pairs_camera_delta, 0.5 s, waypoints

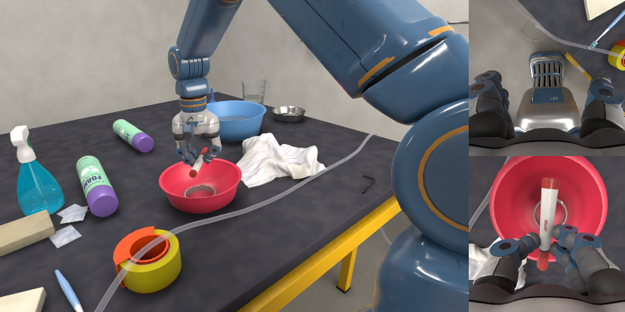R -85 -2 707, 5 91 42, -99 0 13, 11, tips 0 -19 116, 15 15 118, -15 14 117. L -235 115 164, 3 90 42, 12 -43 90, 115, tips 0 72 116, 15 -71 117, -15 -71 117. Camera 423, -3 -90 -42

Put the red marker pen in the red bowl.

R: position x=+0 y=+24 z=+11 rotation rx=+0.0 ry=-0.2 rz=+0.3 grip=-11 thumb thumb_x=+0 thumb_y=+7 thumb_z=-4 index index_x=+0 index_y=-6 index_z=-3 middle middle_x=-1 middle_y=-6 middle_z=-3 | L: position x=+0 y=+0 z=+0
